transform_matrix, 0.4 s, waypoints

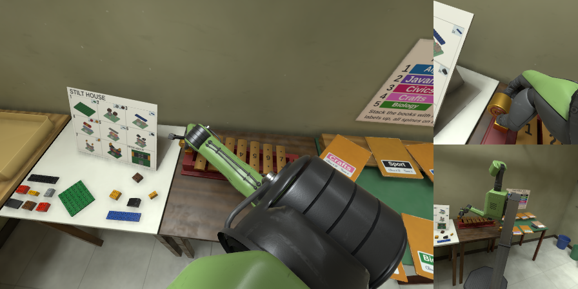R 542 -330 126, 27 19 -94, 62 -78 2, 26, tips 15 25 124, 24 67 125, 5 66 125, -10 43 56. Base. Head -46 53. Camera 102 -54 779, 42 -43 -80, -72 -70 0
matrix: 0.736 0.619 0.275 0.542 0.591 -0.785 0.188 -0.330 0.332 0.024 -0.943 0.126; gripper: 0.026; thumb: 0.015 0.025 0.124; index: 0.024 0.067 0.125; middle: 0.005 0.066 0.125; ring: -0.010 0.043 0.056
base: 0.000 0.000 0.000
head: -0.801 0.921

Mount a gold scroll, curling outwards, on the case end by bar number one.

matrix: 0.733 0.621 0.276 0.542 0.592 -0.783 0.190 -0.330 0.334 0.024 -0.942 0.126; gripper: 0.036; thumb: 0.015 0.019 0.124; index: 0.024 0.073 0.125; middle: 0.005 0.072 0.125
base: 0.000 0.000 -0.001
